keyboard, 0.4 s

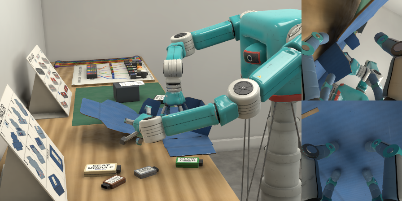R 71 557 1746, 1 100 0, 49 0 -87, 60, tips 0 -37 123, 37 0 123, 0 37 123, -37 0 123. L -49 491 1524, -17 23 96, -94 -33 -8, 95, tips 0 55 123, 54 0 123, 0 -54 123, -55 0 124. Base. Camera 1372, -1 26 97, 100 4 0

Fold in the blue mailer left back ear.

R> x1 L> a7 f2 w36 i3 l1
